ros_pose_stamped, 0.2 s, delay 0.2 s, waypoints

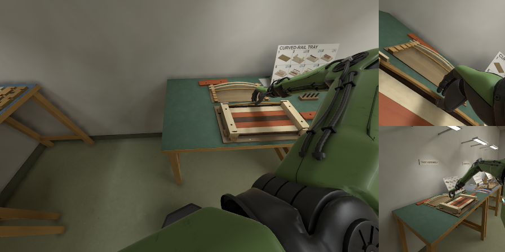R 513 -635 68, 8 -7 -99, 94 -34 10, 14, tips 15 32 124, 24 61 125, 7 62 125, -10 40 66. Base. Head -23 52. Camera 120 -30 580, 57 -24 -78, -39 -92 0
pose: {position: {x: 0.5130, y: -0.6350, z: 0.0677}, orientation: {x: 0.817, y: 0.574, z: 0.014, w: 0.052}}
gripper: {position: 0.0138}
thumb: {thumb_x: 0.0149, thumb_y: 0.0325, thumb_z: 0.1242}
index: {index_x: 0.0240, index_y: 0.0610, index_z: 0.1252}
middle: {middle_x: 0.0067, middle_y: 0.0615, middle_z: 0.1251}
ring: {ring_x: -0.0099, ring_y: 0.0401, ring_z: 0.0657}
base: {forward: 0.0000, left: 0.0000, turn_left: 0.000}
head: {pan: -0.399, tilt: 0.899}

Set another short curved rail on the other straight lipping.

pose: {position: {x: 0.5124, y: -0.6336, z: 0.0867}, orientation: {x: 0.818, y: 0.573, z: 0.016, w: 0.050}}
gripper: {position: 0.0149}
thumb: {thumb_x: 0.0141, thumb_y: 0.0324, thumb_z: 0.1243}
index: {index_x: 0.0240, index_y: 0.0609, index_z: 0.1252}
middle: {middle_x: 0.0057, middle_y: 0.0617, middle_z: 0.1251}
ring: {ring_x: -0.0099, ring_y: 0.0397, ring_z: 0.0659}
base: {forward: -0.0001, left: 0.0000, turn_left: 0.001}
head: {pan: -0.395, tilt: 0.902}
